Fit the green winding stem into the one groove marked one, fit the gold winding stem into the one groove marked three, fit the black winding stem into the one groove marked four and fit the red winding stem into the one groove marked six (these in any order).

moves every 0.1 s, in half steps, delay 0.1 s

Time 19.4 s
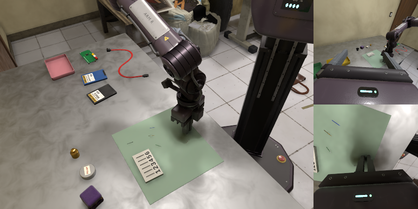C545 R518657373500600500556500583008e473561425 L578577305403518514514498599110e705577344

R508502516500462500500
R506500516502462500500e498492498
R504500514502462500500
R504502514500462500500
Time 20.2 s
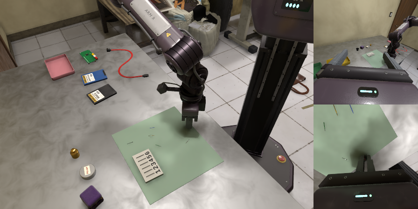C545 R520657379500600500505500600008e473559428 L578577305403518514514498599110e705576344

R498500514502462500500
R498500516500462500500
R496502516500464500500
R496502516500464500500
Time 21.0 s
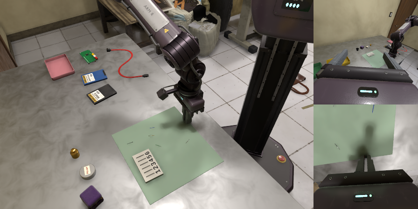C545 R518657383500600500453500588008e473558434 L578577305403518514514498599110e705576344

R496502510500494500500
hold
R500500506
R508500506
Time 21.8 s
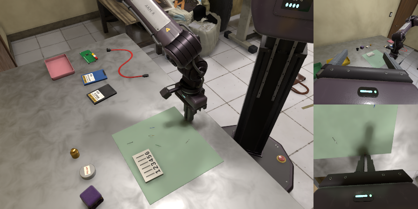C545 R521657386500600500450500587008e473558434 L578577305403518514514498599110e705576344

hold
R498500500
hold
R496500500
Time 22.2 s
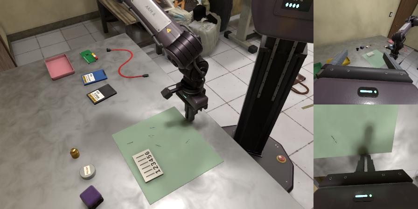C545 R521657386500600500450500587008e473558434 L578577305403518514514498599110e705576344

R496500498
R498500500
hold
R500502500
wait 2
R500500500
R500500500500500500497
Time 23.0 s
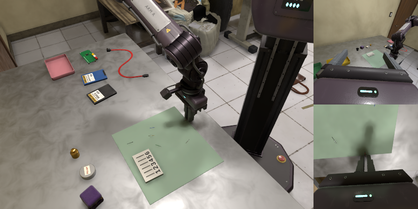C545 R521657386500600500450500587008e473558434 L578577305403518514514498599110e704577344

hold
hold
hold
R500498502
R500496502
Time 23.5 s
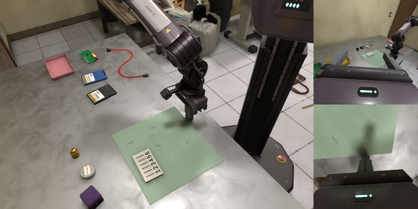C545 R521657385500600500450500587001e473558434 L578577305403518514514498599110e704577344

R500490502
R496482500
R492476498
R480476490
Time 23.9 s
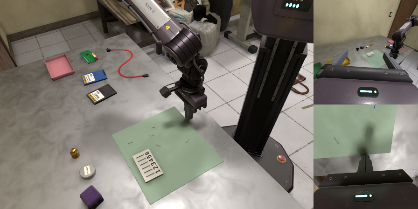C545 R519653385500600500450500587001e473557435 L578577305403518514514498599110e705576344

R468480481
R468488483
R474492487
R486496494
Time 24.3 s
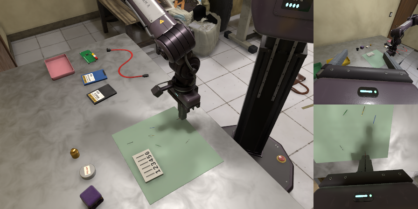C545 R513651381500600500450500587001e473555436 L578577305403518514514498599110e705576344

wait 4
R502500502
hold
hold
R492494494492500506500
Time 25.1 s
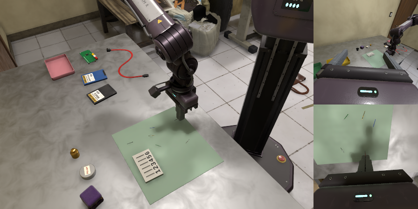C545 R513651381500600500450500587001e473555436 L578577305403518514514498599110e705576344

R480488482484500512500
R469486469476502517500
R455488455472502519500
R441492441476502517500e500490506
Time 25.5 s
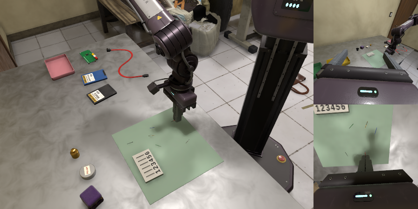C545 R506648374488598484451508587001e473554441 L578577305403518514514498599110e705576344

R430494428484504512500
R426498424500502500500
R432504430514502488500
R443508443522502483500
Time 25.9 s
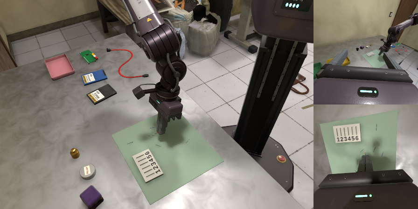C545 R490649358487598483452509587001e472554434 L578577305403518514514498599110e704577344

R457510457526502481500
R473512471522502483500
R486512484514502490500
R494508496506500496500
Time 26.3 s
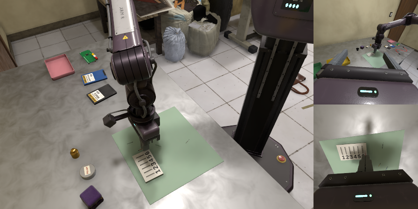C545 R483651351499600498454501589001e473555419 L578577305403518514514498599110e705576345

hold
hold
hold
R504504496
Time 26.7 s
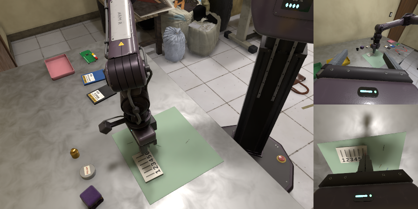C545 R483652351500600500454500589001e473556419 L578577305403518514514498599110e705576345

R506508492
R506508494
R504508498
R502506500
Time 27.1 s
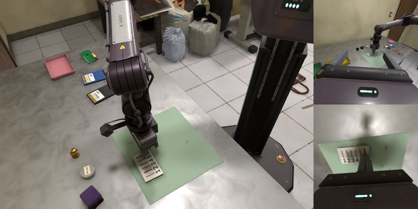C545 R484654349500600500454500589001e474557417 L578577305403518514514498599110e705576345

hold
R500500502
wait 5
R502496502
hold
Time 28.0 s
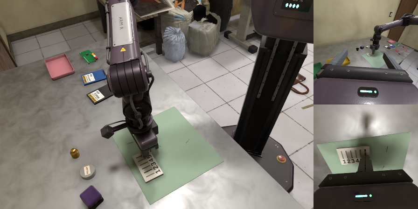C545 R483655349500600500454500589001e474557417 L578577305403518514514498599110e705576345

R500498500
hold
hold
R502498502500500500508
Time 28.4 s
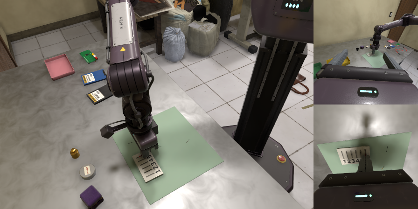C545 R483654349500600500454500589001e474557417 L578577305403518514514498599110e705576345

hold
hold
hold
hold
hold
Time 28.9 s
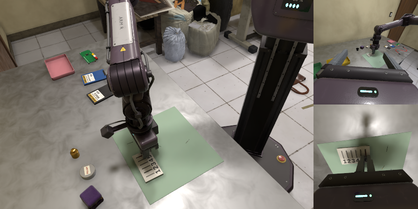C545 R483654349500600500454500589007e474557417 L578577305403518514514498599110e705576345

R500492502
R502486502
R504480504496508504500
R508476506490516508500
R514478508486522508500
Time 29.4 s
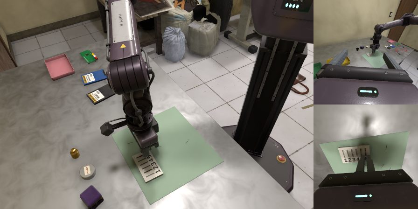C545 R484651349498600498458501591007e473555420 L578577305403518514514498599110e705576345

R518484510484528508500
R518490512484532508500
R518492512486534504500
R520494510488534500500
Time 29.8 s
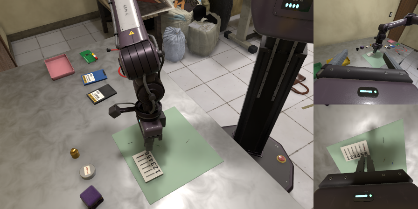C545 R488648352490599486481512598007e472555427 L578577305403518514514498599110e705576345

R522498511492536498500
R520500512496536496500e500498496
R520502512500534492500
R520504512504534490500
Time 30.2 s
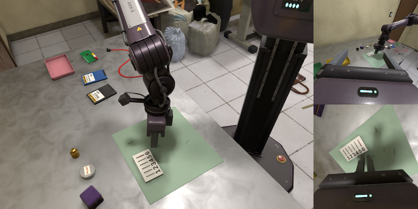C545 R492648354490598486509515598007e472555428 L578577305403518514514498599110e705576344

R520508512508534488500
R518510510512532486500
R516512510514530486500
R512516508512522490500
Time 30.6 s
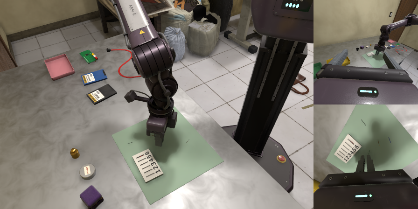C545 R496650356496600494532507595007e473557424 L578577305403518514514498599110e705576345

R508516506508512494500
R506510504504506496500
hold
R500498502
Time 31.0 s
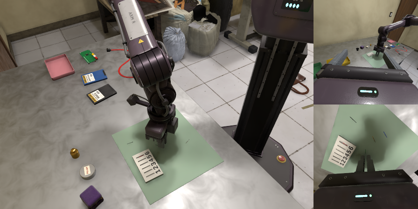C545 R497653356500600500540500592007e473558421 L578577305403518514514498599110e705576345

hold
hold
hold
R492504506
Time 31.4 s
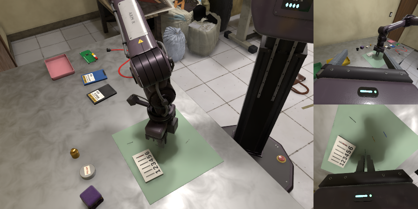C545 R497653356500600500540500592007e473558422 L578577305403518514514498599110e705576345

R484510510500502500500
R484514510
R490514506
R496510504
